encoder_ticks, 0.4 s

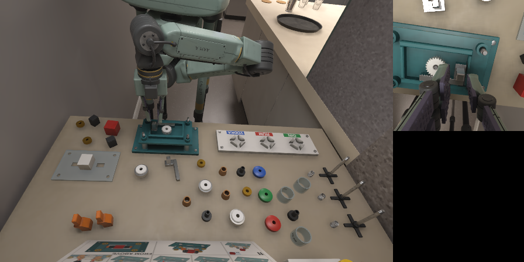R joints -83 110 51 131 49 103 100, 490 39 134, 0 0 -100, 34 -94 0, 21. Torso joints 578. Base. Camera 929 219 571, -68 -6 -73, -19 98 9
1103,3299,2632,3541,2604,3215,3191,21,578,0,0,2048

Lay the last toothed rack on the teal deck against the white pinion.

1085,3326,2670,3474,2624,3215,2901,24,577,0,0,2048
